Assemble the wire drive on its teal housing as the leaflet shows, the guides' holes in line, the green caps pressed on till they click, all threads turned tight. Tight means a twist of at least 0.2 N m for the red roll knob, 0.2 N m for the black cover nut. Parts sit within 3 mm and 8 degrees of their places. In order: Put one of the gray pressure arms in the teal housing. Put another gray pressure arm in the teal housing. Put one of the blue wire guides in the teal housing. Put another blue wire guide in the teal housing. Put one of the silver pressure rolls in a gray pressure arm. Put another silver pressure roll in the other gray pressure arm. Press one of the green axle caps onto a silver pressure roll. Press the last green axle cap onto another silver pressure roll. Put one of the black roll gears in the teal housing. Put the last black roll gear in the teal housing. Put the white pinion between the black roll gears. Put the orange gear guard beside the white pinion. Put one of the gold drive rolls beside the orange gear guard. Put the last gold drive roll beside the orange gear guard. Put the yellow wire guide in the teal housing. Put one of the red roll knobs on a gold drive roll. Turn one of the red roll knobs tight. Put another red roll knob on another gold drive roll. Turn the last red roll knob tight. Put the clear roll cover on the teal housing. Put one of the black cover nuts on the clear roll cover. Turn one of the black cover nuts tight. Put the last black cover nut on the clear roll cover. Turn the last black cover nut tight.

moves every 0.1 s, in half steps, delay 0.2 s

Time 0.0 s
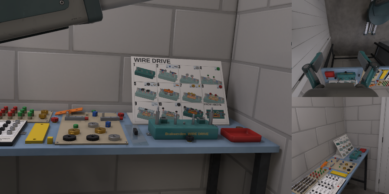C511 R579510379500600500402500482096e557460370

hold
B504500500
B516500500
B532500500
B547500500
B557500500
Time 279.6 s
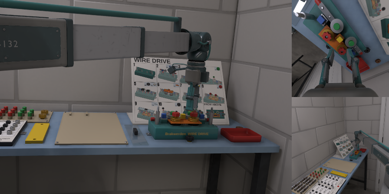C511 R544553513500600500544500590049e525497493

R369492486500456500500
R369502486500456500500
R371514485498456501500
R378536485498456501500
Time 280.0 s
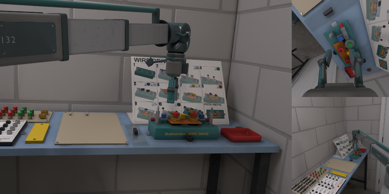C511 R525549511500600500523499597051e510494491

R391558487499458503500
R419578492501460502500
R446586494501466502500
R473576497500476500500
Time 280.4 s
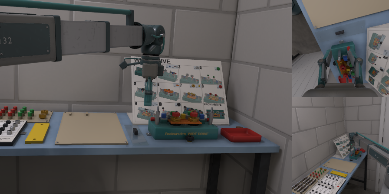C511 R502556508500600500494500600051e487502487

R487558498
R496534500
R500516500
hold
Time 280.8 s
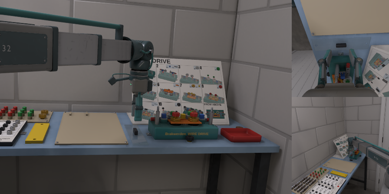C511 R497568507500600500481500598051e484510486

R500502500
hold
hold
hold
R501514502
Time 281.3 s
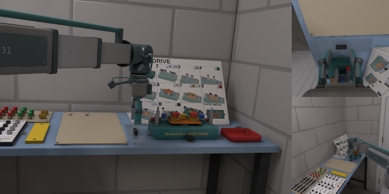C511 R497570507500600500481500598051e484512486

R499528503
R500540504
R500540504
R501534502
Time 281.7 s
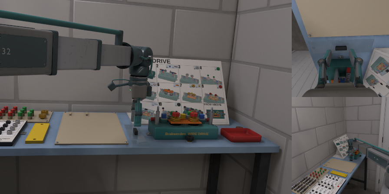C511 R497573508500600500481500598051e484515486

R501528502
R500522500
R500516500
R500510500
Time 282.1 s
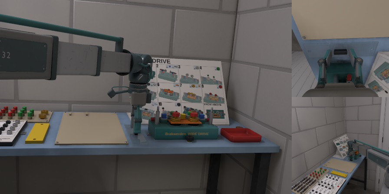C511 R497579508500600500481500598051e484520487

hold
hold
R500500500500500500482
hold
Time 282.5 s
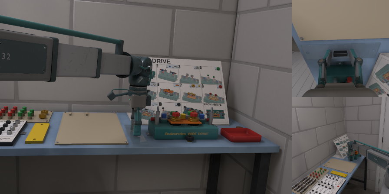C511 R497580508500600500481500598051e484521487

hold
hold
hold
hold
hold
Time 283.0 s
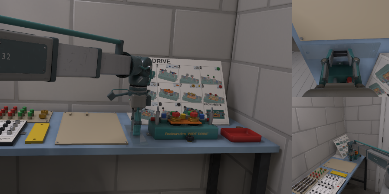C511 R497580508500600500481500598040e484521487

R500500500500500500492
hold
hold
hold
hold
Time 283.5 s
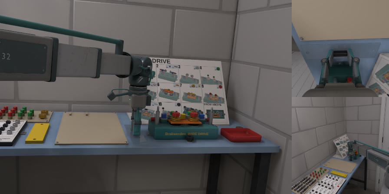C511 R497580508500600500481500598039e484521487

R500482500500496500500
R500460500500488500500
R503428501500470500500
R504404500500452500500
R512384500500436500500
R519374501500428500500
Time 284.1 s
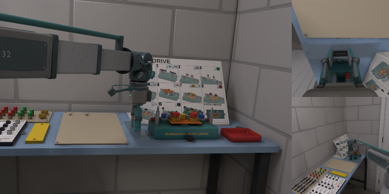C511 R497574508500600500475500597039e484516487

R533372502500424500500
R547376505500422500500
R571390507500422500500
R590408508500422500500
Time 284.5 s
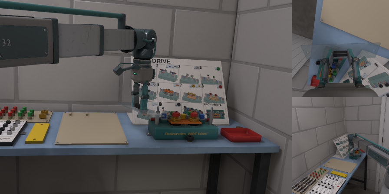C511 R500554508500600500439500579039e487499487

R612440509500424500500
R624470511500424500500
R630500513499422498500
R627524512499422498500
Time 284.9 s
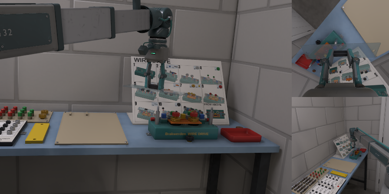C511 R516537510500600500408499539039e505483490

R604550509499428498500
R578568508500438500500
R546568503502456499500
R522554501502476499500
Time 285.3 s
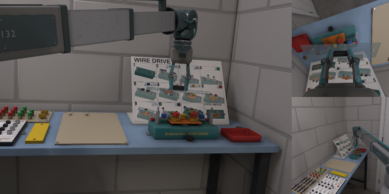C511 R535540512500600500400500500039e519486492

R505534501
R500516500
hold
hold
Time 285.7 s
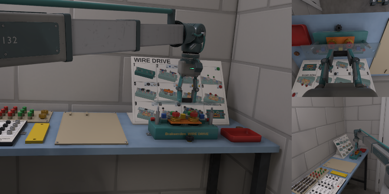C511 R541550512500600500402500481039e525495493

R500500500
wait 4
R500502500
R499506498
R499510498
R499512498
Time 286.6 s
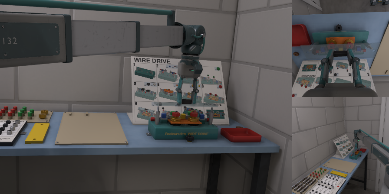C511 R541551512500600500402500481039e525495493

R500512500
R500512500
R500512500
R500512500
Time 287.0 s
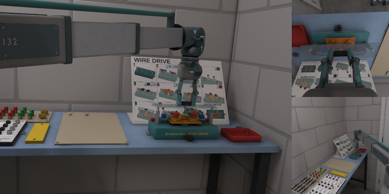C511 R541552512500600500402500481039e525497493

R500512500
R500512500
R500512500
R500512500
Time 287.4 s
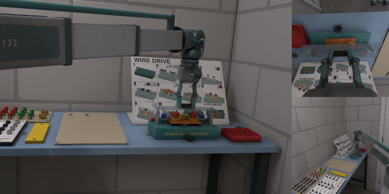C511 R541555512500600500402500481039e525499493

R500510500
hold
hold
R500502500498500501510
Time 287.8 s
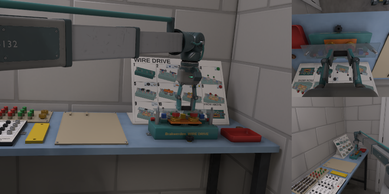C511 R541557512500600500402500481039e525501493

R500502500500500500507
hold
R500502500500500500500
hold
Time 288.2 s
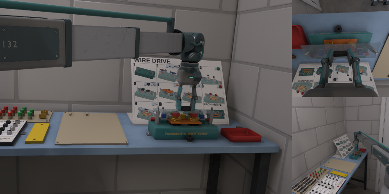C511 R541557512500600500402500481042e525501493

hold
R500486500
R501468497
R504444491
R508436477
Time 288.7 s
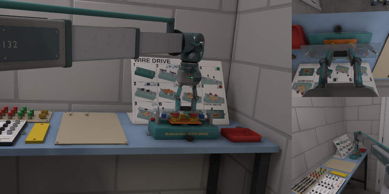C511 R541557512500600500402500481046e524501493

R514462453
R520506431
R520556431
R516588447500500500491
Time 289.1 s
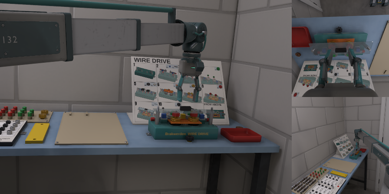C511 R542548509500600500402500481046e525493490

R508598470
R504590484
R500570493
R501548497
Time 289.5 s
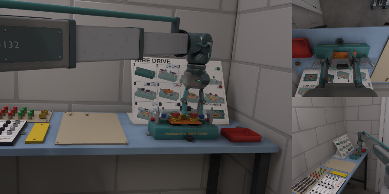C511 R545559499500600500402500481039e527503480

R500528500
R500514500
hold
hold
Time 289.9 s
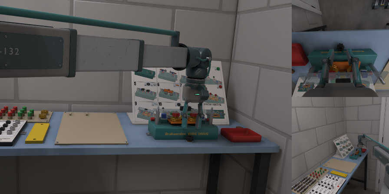C511 R545570498500600500402500481038e528512480

hold
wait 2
R500514500
R500528500
R500536500
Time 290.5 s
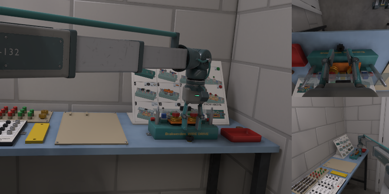C511 R545570498500600500402500481038e527513480

R500536500
R500530500
R500526500
R500522500
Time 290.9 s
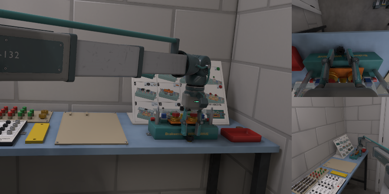C511 R545576498500600500402500481038e527517480

R500516500
R500510500
hold
hold
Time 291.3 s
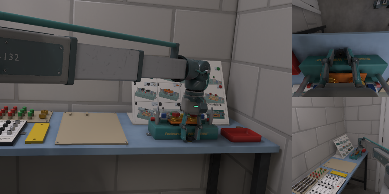C511 R545580498500600500402500481038e527521480

R500500500500500500483
hold
hold
hold
hold
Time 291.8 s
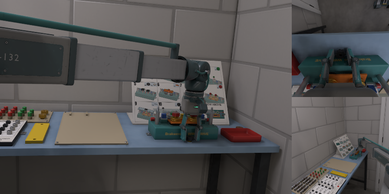C511 R545580498500600500402500481031e528521480

hold
hold
R500500500500500500493
hold
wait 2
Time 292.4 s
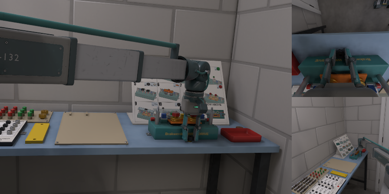C511 R545580498500600500402500481026e528521480

hold
R500482500
R500460500
R497428499
R496406500500498500500
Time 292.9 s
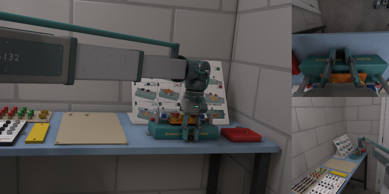C511 R545578498500600500402500481026e528521480

R492388502500490500500
R489384504500476500500
R485388506498452501500
R481398507498428501500
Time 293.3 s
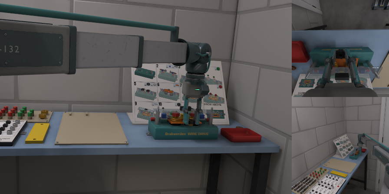C511 R544562498500600500402500478026e527508480

R475408510500412500500
R465418511500406500500
R452428516500404500500
R439442522500404500500
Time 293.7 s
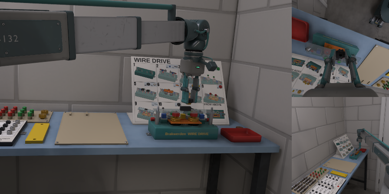C511 R541545499500600500420500441026e524492481

R427466526501404502500
R419490528501406502500
R418516527500406500500
R424536525500406500500
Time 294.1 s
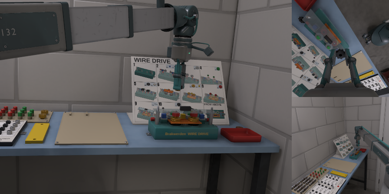C511 R530536503500600500464500407026e516483483

R444554519500412500500
R464562514501422502500
R481558507501446502500
R490548503500470500500
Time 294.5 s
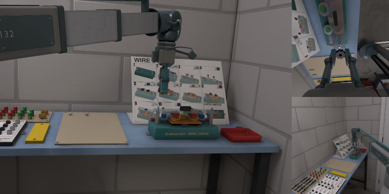C511 R518544507500600500522500403026e503489487

R496530500
R500518500
hold
hold
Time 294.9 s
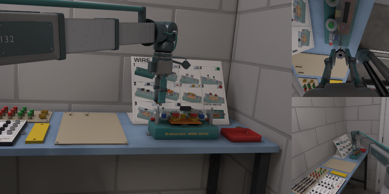C511 R516550507500600500535500406026e502495487

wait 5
R500502500
R500506500
R500510500
R500512500
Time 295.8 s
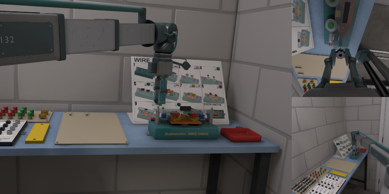C511 R517550507500600500535500406026e502495487

R500512500
R500512500
R500512500
R500512500
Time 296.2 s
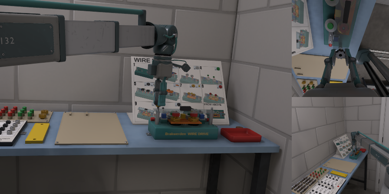C511 R517552507500600500535500406026e502497487

R500510500
hold
hold
R500502500500514500490
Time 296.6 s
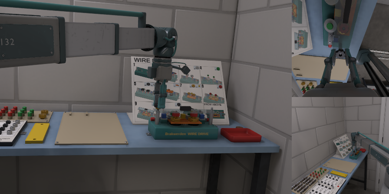C511 R517554507500600500535500406026e502499487

R500502500500536500500
R501502497500574500500
R501502497500606500500
R500502496500628500500
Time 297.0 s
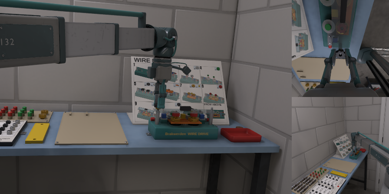C511 R517554507500600500524500403026e502499487

R498502497500636500500
R498502497500638500500
R498502497500638500500
R497502499500638500500
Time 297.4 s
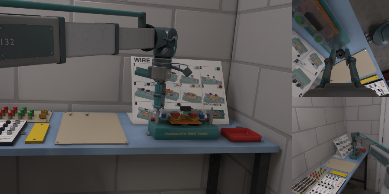C511 R517554507500600500453500412026e502499487

R497502499500640500500
R497502499500640500500
R496502500500640500500
R497502502500638500500
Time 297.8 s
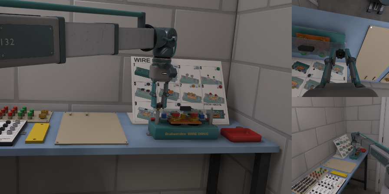C511 R516554506500600500401500484026e501499486

R497502502500638500500
R498502504500638500500
R499502503500640500500
R499502503500640500500
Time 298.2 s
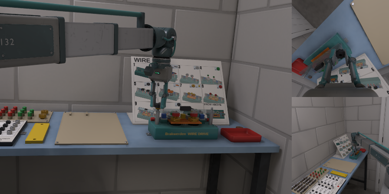C511 R515554507500600500415500552026e501499486

R500502504500640500500
R500502504500638500500
R500502504500638500500
R502502503500638500500
